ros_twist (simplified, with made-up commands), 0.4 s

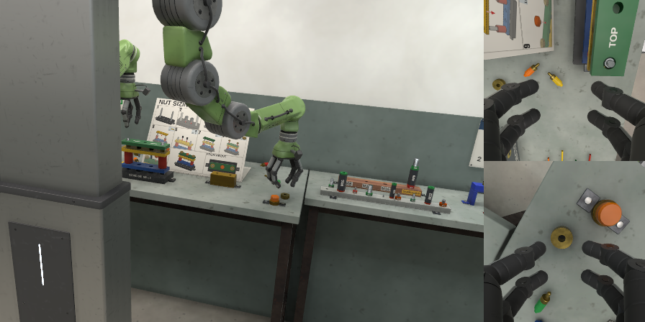R 491 -413 55, 0 0 -100, -58 81 0, 38, tips 19 -27 147, 18 27 146, -18 27 146, -18 -28 146. L 546 201 186, 0 0 -100, -100 1 0, 56, tips 18 36 146, 18 -36 146, -18 -36 146, -18 35 146. Base. Camera -742 -507 499, 94 19 -30, 22 -97 7

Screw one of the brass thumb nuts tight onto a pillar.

right_twist: {linear: {x: 0.004, y: -0.004, z: -0.068}, angular: {x: 0.00, y: 0.00, z: 0.00}}
right_gripper: {position: 0.038}
right_thumb: {thumb_x: 0.000, thumb_y: 0.000, thumb_z: 0.000}
right_index: {index_x: 0.000, index_y: 0.000, index_z: 0.000}
right_middle: {middle_x: 0.000, middle_y: 0.000, middle_z: 0.000}
right_ring: {ring_x: 0.000, ring_y: 0.000, ring_z: 0.000}
left_twist: {linear: {x: 0.000, y: 0.000, z: 0.000}, angular: {x: 0.00, y: 0.00, z: 0.00}}
left_gripper: {position: 0.056}
left_thumb: {thumb_x: 0.000, thumb_y: 0.000, thumb_z: 0.000}
left_index: {index_x: 0.000, index_y: 0.000, index_z: 0.000}
left_middle: {middle_x: 0.000, middle_y: 0.000, middle_z: 0.000}
left_ring: {ring_x: 0.000, ring_y: 0.000, ring_z: 0.000}
cmd_vel: {linear: {x: 0.000, y: 0.000}, angular: {z: 0.000}}
